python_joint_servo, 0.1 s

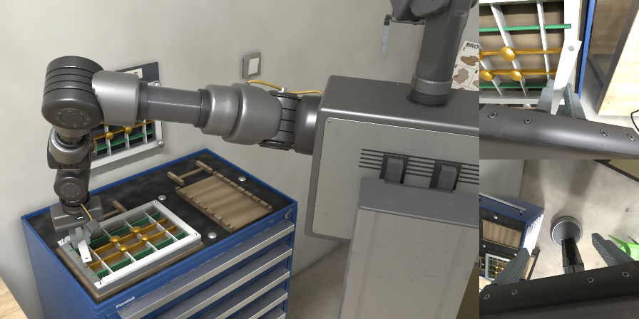R joints 143 -10 -117 70 -78 62 163, 488 12 497, 0 0 -100, 0 -100 0, 110. L joints 61 127 -118 103 -25 2 108, 32 727 74, 16 14 -98, -66 75 0, 19. Torso joints 931. Base. Camera -797 114 850, 85 22 -49, 26 -96 3
right.servo_j([2.502, -0.173, -2.048, 1.214, -1.366, 1.075, 2.837])
right.gripper.move(0.110)
left.servo_j([1.069, 2.208, -2.061, 1.805, -0.435, 0.040, 1.878])
left.gripper.move(0.019)
torso.move(0.931)
base.move(0.000, 0.000, 0.000)

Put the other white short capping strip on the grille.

right.servo_j([2.502, -0.172, -2.048, 1.214, -1.366, 1.074, 2.837])
left.servo_j([1.104, 2.268, -2.120, 1.879, -0.430, -0.043, 1.995])
left.gripper.move(0.000)
